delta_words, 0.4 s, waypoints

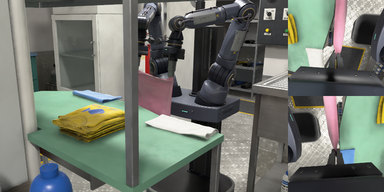R -42 246 1454, -12 98 -13, -65 -18 -74, 4. L 121 247 1310, -12 99 -13, 65 17 74, 3. Base. Camera 1267, 0 26 97, 100 0 0

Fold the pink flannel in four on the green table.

R left 32 down 27 near 35 tipaway 3 tipright 2 close 4 L left 33 down 27 near 36 tipaway 3 tipright 3 close 2 B500500500
